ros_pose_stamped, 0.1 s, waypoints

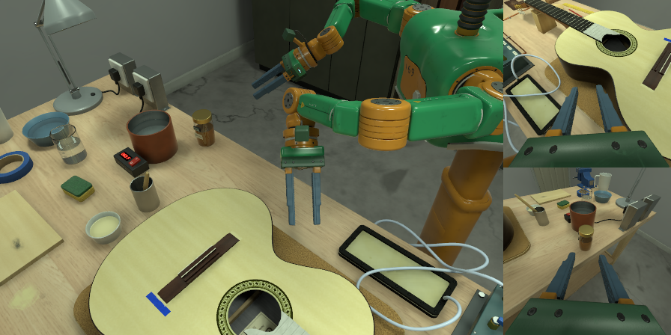R 471 -189 160, 84 5 -54, 6 -100 -1, 46. L 394 255 139, 3 74 -67, 100 -1 2, 35. Camera 469 706 700, 3 -73 -68, -100 2 -6
right_pose: {position: {x: 0.4705, y: -0.1889, z: 0.1602}, orientation: {x: -0.876, y: -0.022, z: -0.481, w: 0.018}}
right_gripper: {position: 0.0460}
left_pose: {position: {x: 0.3942, y: 0.2553, z: 0.1390}, orientation: {x: -0.647, y: -0.646, z: -0.295, w: 0.276}}
left_gripper: {position: 0.0350}

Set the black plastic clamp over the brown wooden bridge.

right_pose: {position: {x: 0.4707, y: -0.1887, z: 0.1604}, orientation: {x: -0.876, y: -0.021, z: -0.482, w: 0.016}}
left_pose: {position: {x: 0.3139, y: 0.2366, z: 0.1090}, orientation: {x: -0.537, y: -0.744, z: -0.236, w: 0.319}}
left_gripper: {position: 0.0320}
